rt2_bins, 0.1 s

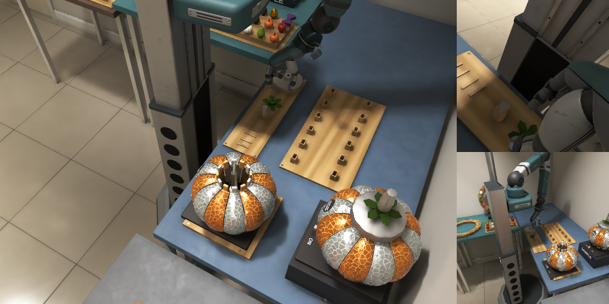R 219 43 122, 14 -20 -97, -99 -10 -12, 25, tips 15 19 124, 15 75 125, 6 43 74. Base. Camera 419 -863 978, -23 56 -79, 92 38 0

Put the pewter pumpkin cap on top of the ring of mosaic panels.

0 126 148 122 130 133 158 183 128 128 128 128 128 128 128 128 128 128 128 128
